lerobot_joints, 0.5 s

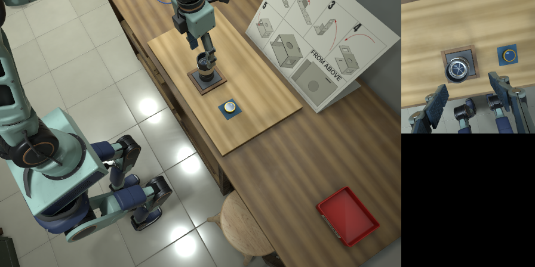R joints -7 21 -18 90 7 67 171, 541 -62 203, 6 0 -100, -7 -100 0, 75. Torso joints 270. Base. Camera 270 -472 811, 16 33 -93, 77 -63 -8
{"j1.pos": -7.1, "j2.pos": 21.0, "j3.pos": -18.3, "j4.pos": 89.9, "j5.pos": 7.5, "j6.pos": 66.7, "j7.pos": 171.2, "grip.pos": 55, "t1.pos": 269.7, "forward.pos": 0.0, "left.pos": 0.0, "turn_left.pos": 0.0}

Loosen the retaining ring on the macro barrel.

{"j1.pos": -12.0, "j2.pos": 28.2, "j3.pos": -23.3, "j4.pos": 84.2, "j5.pos": 11.6, "j6.pos": 70.1, "j7.pos": 172.6, "grip.pos": 55, "t1.pos": 269.3, "forward.pos": 0.0, "left.pos": 0.0, "turn_left.pos": 0.0}
